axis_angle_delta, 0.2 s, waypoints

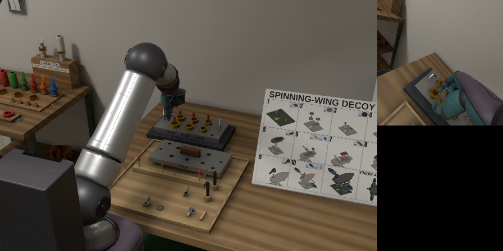R 727 81 111, 5 1 -100, 97 24 5, 16, tips 15 25 124, 15 69 126, 7 43 69, -10 40 62, -22 40 55. Base. Camera -688 -551 943, 81 32 -49, 36 -93 -1

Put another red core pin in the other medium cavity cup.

position: -7.9 0.5 -0.2; rotation: -0.01 0.01 1.00 6.0; gripper: 1.6; thumb: 0.0 0.0 0.0; index: 0.0 -0.1 0.0; middle: 0.0 0.1 0.4; ring: 0.0 0.0 0.0; little: 0.1 -0.2 0.3
base: 0.0 0.0 0.0
